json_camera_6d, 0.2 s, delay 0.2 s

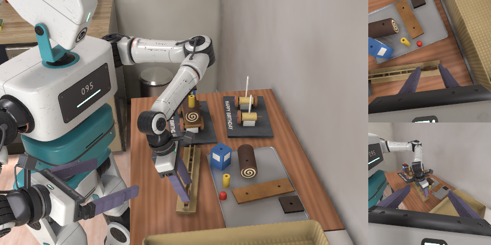R -159 121 856, 64 -15 76, 75 36 -56, 128. L 6 198 1166, 35 76 54, -9 60 -79, 61. Base. Camera 929, -2 -80 -60
{"right": {"position": [-0.159, 0.121, 0.856], "rotation": [0.186, -0.922, -0.340, 0.748, 0.357, -0.560], "gripper": 0.128}, "left": {"position": [0.006, 0.198, 1.166], "rotation": [0.932, -0.232, -0.277, -0.086, 0.602, -0.793], "gripper": 0.061}, "base": [0.000, 0.000, 0.000]}

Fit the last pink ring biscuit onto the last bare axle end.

{"right": {"position": [-0.159, 0.121, 0.856], "rotation": [0.186, -0.922, -0.339, 0.748, 0.357, -0.560], "gripper": 0.128}, "left": {"position": [0.006, 0.216, 1.179], "rotation": [0.932, -0.232, -0.278, -0.087, 0.601, -0.795], "gripper": 0.061}, "base": [0.000, 0.000, 0.000]}
